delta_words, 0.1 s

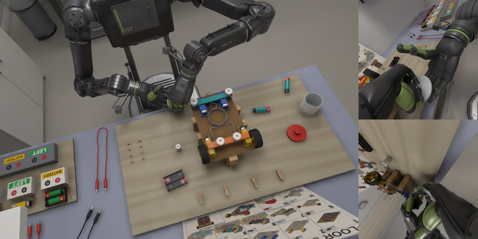R -105 769 484, 89 -40 -23, 41 91 -3, 96, tips 15 -26 115, 21 120 115, 4 121 116, -12 121 113, -28 117 92. L -99 823 492, -11 99 6, 47 0 88, 1, tips 17 -34 106, 18 -56 108, 6 -45 63, -10 -43 56, -22 -42 51. Base. Camera 1712, -10 89 45, 99 11 0

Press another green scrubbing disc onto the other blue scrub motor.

R right 0i500500500 L down 5 away 1 close 1t500492496i502511493 B500500500
